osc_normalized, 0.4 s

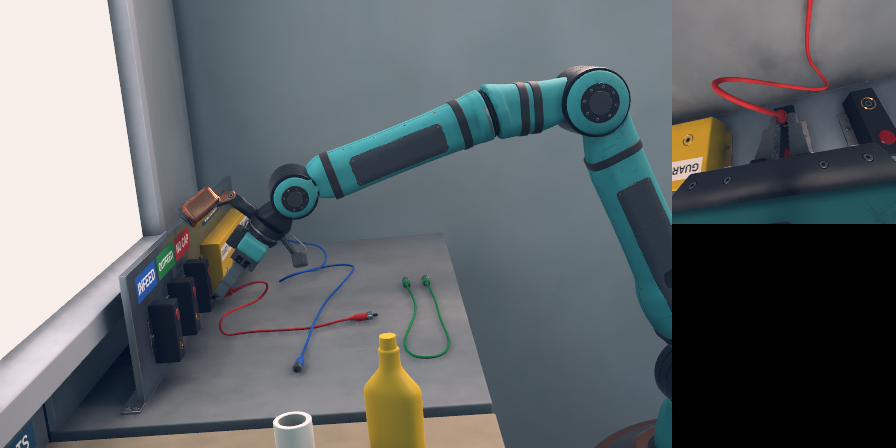R 880 356 75, 63 20 -75, -30 95 0, 13. Camera 122 1679 507, 36 -91 -22, -93 -35 -10

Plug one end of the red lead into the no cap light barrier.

[-0.041, -0.006, -0.013, 0.053, -0.158, 0.000, 0.99]
